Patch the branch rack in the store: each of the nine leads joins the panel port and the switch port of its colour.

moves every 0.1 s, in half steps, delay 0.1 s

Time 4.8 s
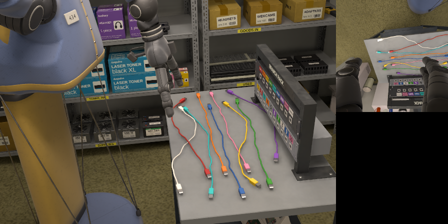C529 R495630509523597497510501600152t500408677i515590678m485590678e397485463

R533546589502492488500
R534546587502492488500
R531546589500492487500
R532546587500492487500
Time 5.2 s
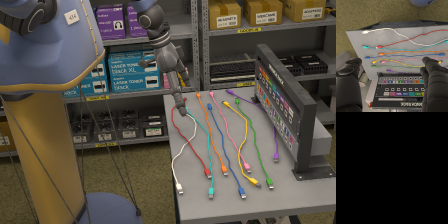C529 R502639525529596498505501600152t500408677i515590678m485590678e418486469

R531542582502492488500e585554503
R528538575502492488500e572582476
R521532558502492488500e553590461
R516524546502492488500e537580464
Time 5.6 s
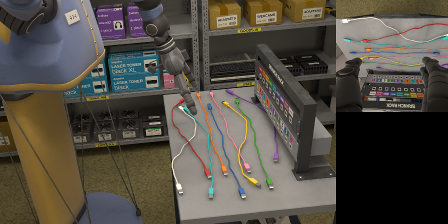C529 R510649543538593500499501600152t500408677i515590678m485590678e437494473

R511516535502492488500e522568467
R506510527501494490500e510554472
R502502518501496492500e501536477
R501500509
